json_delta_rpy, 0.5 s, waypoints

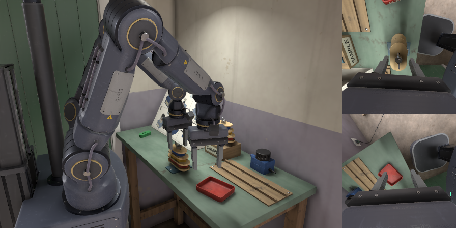R 402 -199 152, 0 0 -100, -98 21 0, 64. L 410 68 108, 0 0 -100, -99 -11 0, 58. Base. Camera 68 -819 528, 32 90 -29, 94 -34 -2

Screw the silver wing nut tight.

{"right": {"position": {"x": 0.3, "y": 0.2, "z": -0.1}, "rotation": {"roll": -0.1, "pitch": 0.0, "yaw": 0.0}}, "left": {"position": {"x": 0.8, "y": 0.4, "z": -1.4}, "grip": 0.16}}
